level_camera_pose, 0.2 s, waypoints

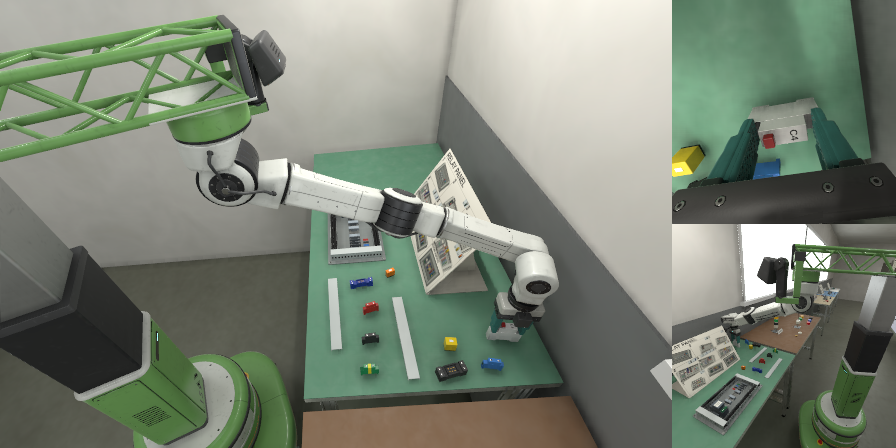R 387 821 440, -1 100 0, 99 1 -13, 57. Base. Camera 877, -6 68 73, 100 9 0
R597705360499600500599501487057 B500500500

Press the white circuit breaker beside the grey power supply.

R597705360500600501599501487017
